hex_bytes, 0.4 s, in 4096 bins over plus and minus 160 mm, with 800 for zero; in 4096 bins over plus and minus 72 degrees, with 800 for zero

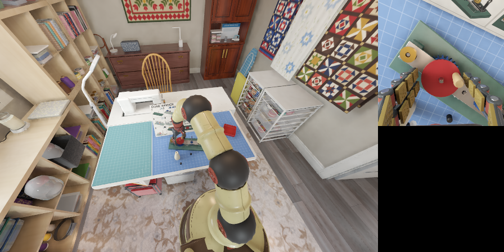R -76 913 601, 1 100 1, 80 -2 60, 82. Camera 988, 0 77 64, 100 0 0

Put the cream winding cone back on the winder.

79F7AD68A80580092C618
